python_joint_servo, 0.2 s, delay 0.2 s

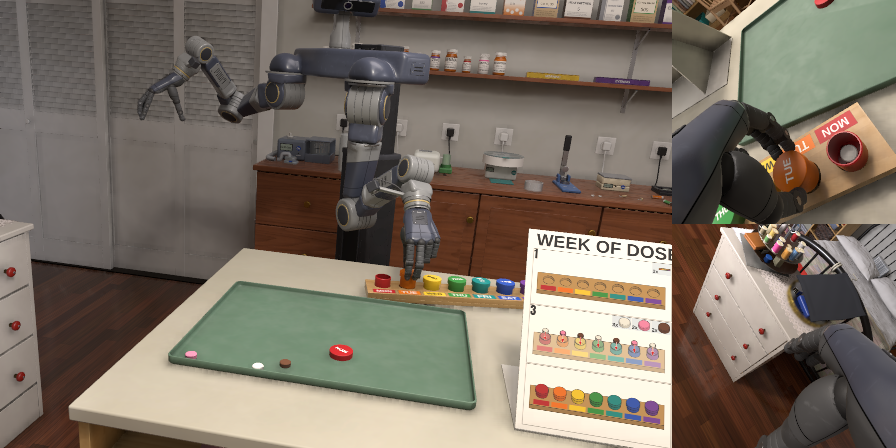R joints 80 78 -53 115 68 -100 36, 420 -370 1101, 0 0 -100, 97 -26 0, 96, tips 15 -12 123, 21 106 124, 4 106 125, -13 107 122, -28 104 102. L joints 37 -4 48 123 18 -86 -21, 166 514 860, 0 0 -100, -52 -86 0, 35, tips 15 -20 124, 24 -70 125, 6 -70 125, -10 -40 60, -21 -39 55. Torso joints 576. Base. Camera 1013 1368 1290, -57 -77 -27, -81 58 7
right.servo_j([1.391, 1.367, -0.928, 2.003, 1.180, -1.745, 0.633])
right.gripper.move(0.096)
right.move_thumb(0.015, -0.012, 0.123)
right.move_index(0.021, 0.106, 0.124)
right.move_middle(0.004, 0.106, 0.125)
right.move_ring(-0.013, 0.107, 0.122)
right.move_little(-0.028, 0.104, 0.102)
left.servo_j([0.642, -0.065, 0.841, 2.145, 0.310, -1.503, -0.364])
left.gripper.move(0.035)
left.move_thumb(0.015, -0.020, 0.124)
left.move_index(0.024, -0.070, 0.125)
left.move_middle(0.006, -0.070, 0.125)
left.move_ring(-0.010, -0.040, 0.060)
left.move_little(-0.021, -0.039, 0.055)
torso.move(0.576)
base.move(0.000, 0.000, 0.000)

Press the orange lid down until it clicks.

left.servo_j([0.645, -0.041, 0.847, 2.157, 0.300, -1.535, -0.373])
left.gripper.move(0.020)
left.move_thumb(0.015, -0.033, 0.121)
left.move_index(0.023, -0.064, 0.124)
left.move_middle(0.006, -0.064, 0.123)
left.move_ring(-0.010, -0.041, 0.057)
left.move_little(-0.021, -0.041, 0.051)
